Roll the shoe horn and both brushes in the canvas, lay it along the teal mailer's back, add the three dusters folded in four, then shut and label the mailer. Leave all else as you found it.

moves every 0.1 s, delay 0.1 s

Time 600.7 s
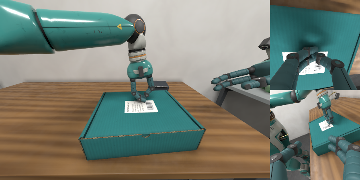C523 R566524305407536494508534594065t500458645i512541647m488541646e624515235 L512545331518598503598482506000t500499642i512499645m488498644e441494286 E500524

L511501500
L512501500
L512502501
L509501498
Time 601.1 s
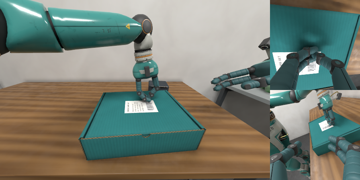C523 R566524305407536494508534594065t500458645i512541647m488541646e624515235 L517545331518598503598482506000t500499642i512499645m488498644e447493286 E500524

L504502493
L501502489m500512494
L500503489
L500503488
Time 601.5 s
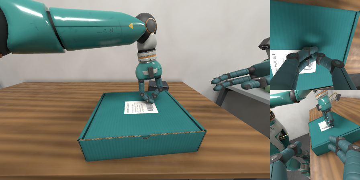C523 R566524305407536494508534594065t500458645i512541647m488541646e624515235 L518545327518598503598482506000t500499642i512499645m488498644e445494286 E500524

L500503488
L500504488
L500504488
L500504487
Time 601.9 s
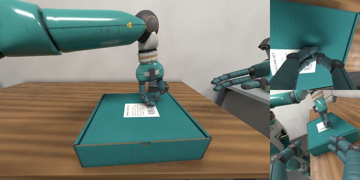C523 R566524305407536494508534594065t500458645i512541647m488541646e624515235 L519545323518598503598482506000t500499642i512500645m488498644e443495285 E500524

L500504488
L500504488
L500504488
L496503490
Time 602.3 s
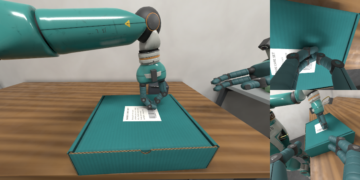C523 R566524305407536494508535594065t500458645i512541647m488541646e624515235 L519545318518598503598482506000t500499642i512500645m488498644e441496285 E500524

L491504495
L488504498
L486504499
L486505499
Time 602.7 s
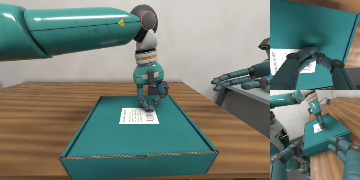C523 R566524305407536494508534594065t500458645i512541647m488541646e624515235 L515545317518598503598482506000t500499643i512500645m488498644e437497285 E500524

L486505500
L485505500
L485505500t500483489
L486506500
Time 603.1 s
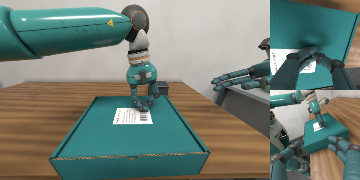C523 R566524305407536494508534594065t500458645i512541647m488541646e624515235 L510546317518598503598481506000t500500643i512500645m488498644e432497284 E500524

L485506499
L485506499
L485506500
L485506500
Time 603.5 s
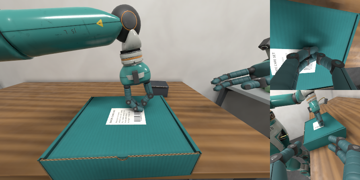C523 R566524305407536494508534594065t500458645i512541647m488541646e624515235 L506546316519598503598481506000t500500643i512500645m488498644e427498284 E500524

L484506500
L484506500
L484506499
L485506499
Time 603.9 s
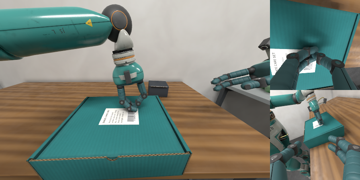C523 R566524305407536494508534594065t500458645i512541647m488541646e624515235 L501546316519598503598481506000t500500643i512500645m488498644e424498283 E500524

L485506500
L485506500
L485506499
L487506499
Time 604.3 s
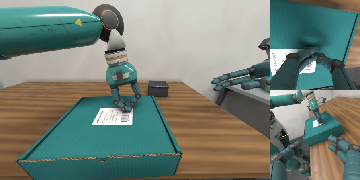C523 R566524305407536494508534594065t500458645i512541647m488541646e624515235 L496546316518598503598481506000t500500643i512500645m488498644e418498281 E500524

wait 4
L496505500
L496504500
hold
hold
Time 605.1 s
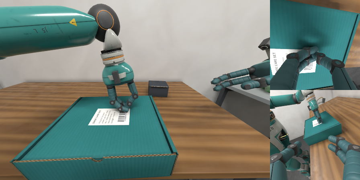C523 R566524305407536494508534594065t500458645i512541647m488541646e624515235 L494546316518598503598482506000t500500642i512500645m488498644e417498281 E500524

hold
L498504501
L499504502
L502504504
L504503506
L507503507
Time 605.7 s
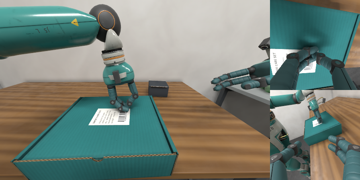C523 R566524305407536494508534594065t500458645i512541647m488541646e624515235 L495546317518598503598482506000t500499642i512500645m488498644e419497282 E500524

L508502507
L509502507
L509502507
L509502508
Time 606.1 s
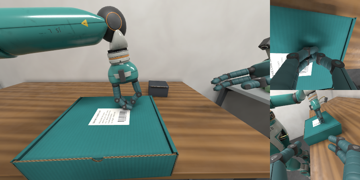C523 R566524305407536494508534594065t500458645i512541647m488541646e624515235 L498545319518598503598482506000t500499642i512500644m488498644e422497283 E500524

L508502508
L509502507
L509502507
L509502507
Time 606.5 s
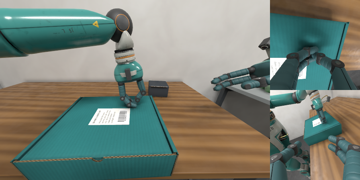C523 R566524305407536494508534594065t500458645i512541647m488541646e624515235 L502545322518598503598482506000t500499642i512500644m488498644e427496284 E500524

L509502507
L509502508
L510502508
L509501508
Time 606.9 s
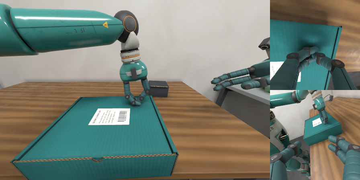C523 R566524305407536494508534594065t500458645i512541647m488541646e624515235 L506545325517598503598482506000t500499642i512500644m488498644e433495285 E500524

L509501507
L508502507
L508502506
L506501505
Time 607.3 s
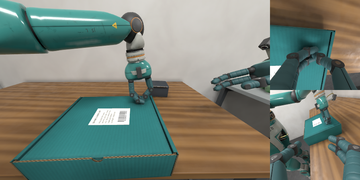C523 R566524305407536494508534594065t500458645i512541647m488541646e624515235 L510545328517598503598482506000t500499642i512500644m488498644e438494286 E500524

L504501503
L502502502
hold
hold
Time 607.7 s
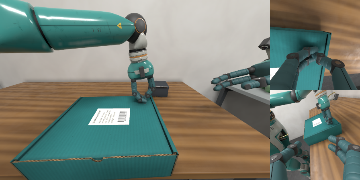C523 R566524305407536494508534594065t500458645i512541647m488541646e624515235 L511545329518598503598482506000t500499642i512500644m488498644e440493286 E500524

hold
R496501502501500499500t500507500i500493500m500493500 L498498499
R490501505502499498500t500512500i500488500m500488500 L496494498
R484500508502499497500t500512500i500488500m500488500 L493489496
R479501510503499496500t500512500i500488500m500488500 L490488493
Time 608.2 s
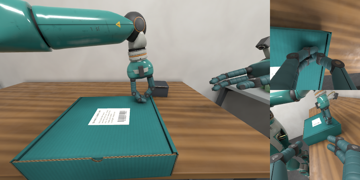C523 R564524306407537494507533594056t500463646i512536647m488536646e624515236 L511544329517598503598482506000t500499642i512500644m488498644e438493286 E500524

R475503512503499495500t500512500i500488500m500488500 L486491491
R472504512503498494500t500506500i500495500m500495500 L483496489
R470505512504498493500t500505499i500496499m500497499 L481499488
R471506511504498493500t500503500i500497500m500497500 L481499487
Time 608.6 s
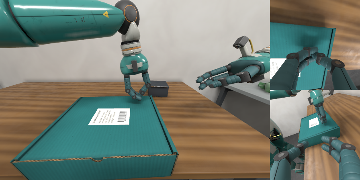C523 R552526311411545494507527596029t500477646i512523647m488523646e618514245 L504540324518598503598482506000t500499642i512500644m488498644e428493285 E500524

R471506510504498494500t500503499i500498499m500498499 L480499486t500488493i500510495m500508496
R471506509505498494500t500507498i500495499m500495499 L479499485t500495497i500505498m500503499
R471507507505499494500t500499500i500500501m500500501 L478499485t500501500i500500501m500498501
R471507506504499494500t500503499i500497500m500498500 L478499485t500503501i500498501m500496501
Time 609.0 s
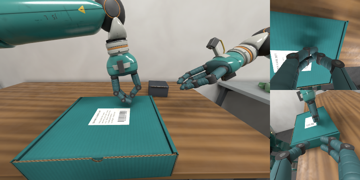C523 R539529316416554494506520598021t500482644i512519646m488520645e613514252 L495540318518598503598482506000t500500643i512499645m488497645e417494282 E500524

R471508505503498495500t500499501i500499501m500499501 L478500485t500503500
R472509504502499496500t500502500i500498499m500498499 L478500485t500502500m500497501
R472511503502499496500t500507498i500495498m500495498 L478500486i500499500
R472512503502499496500t500501500i500498500m500499500 L479500486
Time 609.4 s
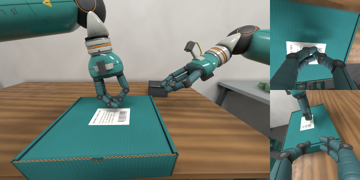C523 R527533318421561495506516599019t500482645i512518646m488519646e606515258 L485539311518598503598482506000t500503643i512498646m488495645e406494278 E500524

R472513503502499497500t500504499i500496499m500496499 L480502487t500502501i500498501
R472515502502499497500t500496502i500502501m500501501 L481503488t500502500
R475514502502500497500i500502501m500501501 L483506489
R479512501502500497500 L485509491
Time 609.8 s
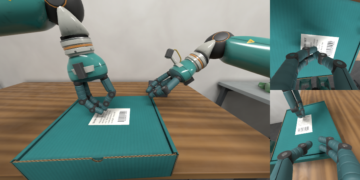C523 R515539320424565495504512599015t500484644i512516646m488516645e599516262 L476540306518598503598482506000t500504643i512498646m488494646e398494273 E500524

R484509500 L489509493
R489506500501499499500t500499500 L493506496i500497501
R494504500 L496503498m500501500
hold
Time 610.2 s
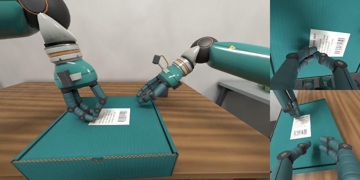C523 R508543320426567496504510599019t500482645i512517647m488518646e595517264 L471543303517598503598482506000t500504643i512497646m488493646e394495270 E500524

hold
Li500499500
hold
R501502500500501500500
R501505500
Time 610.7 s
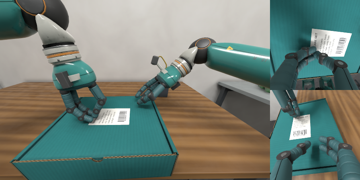C523 R508543320426567496504510599019t500481645i512517647m488518646e595517264 L471543303517598503598482506000t500505643i512495646m488494646e394495270 E500524

R500505500 Lm500501500
R500503500 Li500501500
R500502500 Lt500500501
R500502500 Lt500499501
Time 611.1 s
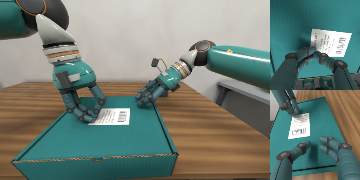C523 R508545320426567497505510599019t500481645i512517647m488517646e596518263 L471543303517598503598482506000t500505644i512496646m488495646e394495270 E500524

R500503500
R500504500 Lt500499500
Rm500501501
R500500500 Li500502499m500501499
Rm500502501
Rm500502501 Lt500499500
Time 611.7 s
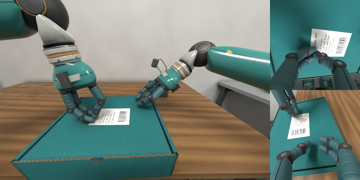C523 R509545320425567497505510599019t500481645i512517647m488517646e595518263 L471544303517598503598482506000t500504644i512495647m488494646e394495270 E500524

hold
Rm500503501
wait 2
L500501500
Rm500503501 L500502500
L500503500t500499500
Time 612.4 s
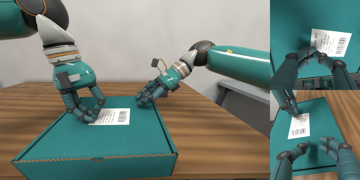C523 R509545320426567497505510599019t500481645i512517647m488517646e595518263 L471544303517598503598482506000t500504644i512496646m488494646e394496270 E500524

Rm500504501 L500503500
L500503500
L500502500
L500502500
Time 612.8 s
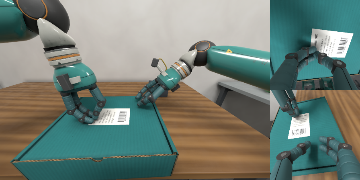C523 R509545320426567497505510599019t500481645i512517647m488517646e595518263 L471545303517598503598482506000t500504644i512496646m488494646e394496270 E500524

R500501500m500504502 L500503500
L500504500
R500500500 L500500500i500502500
Rm500503501
hold
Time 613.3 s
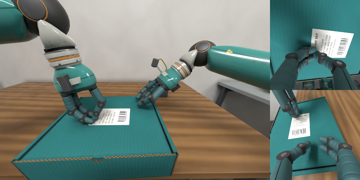C523 R509541321426567496504510599020t500481645i512517647m488518647e596515266 L471542304517598503598482507000t500504644i512496646m488494646e395493269 E500524

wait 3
R500501501
L500501501
R500502500 L500502501
L501502500
hold
Rm500503500
L500502500
hold
R500502501m500502501 L501502500
L503502500
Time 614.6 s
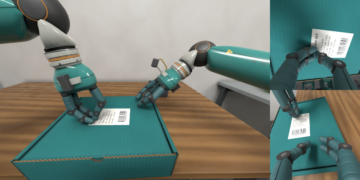C523 R509545320425567497505510599020t500481645i512517647m488518646e596518263 L471545303517598503598482506000t500504644i512497646m488494646e394496270 E500524

L506503500
L508503500
L508503500
L508502500
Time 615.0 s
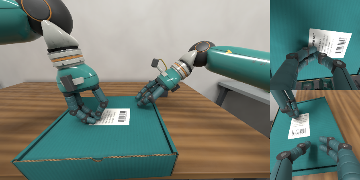C523 R509545320426567497505510599019t500481645i512517647m488518646e595518263 L474545303517598503598482506000t500504644i512497646m488494646e396497271 E500524

L507502500i500501500
L507502501
L508503501
Rm500503502 L508503500
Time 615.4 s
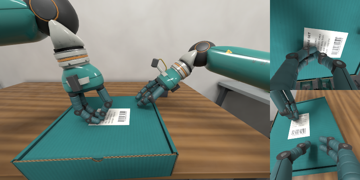C523 R508545320426567497505510599019t500481645i512517647m488518646e595518263 L477545303517598503598482506000t500504644i512497646m488494646e399497273 E500524

L507502500
L507502500
L508502500
Rm500504501 L508503500
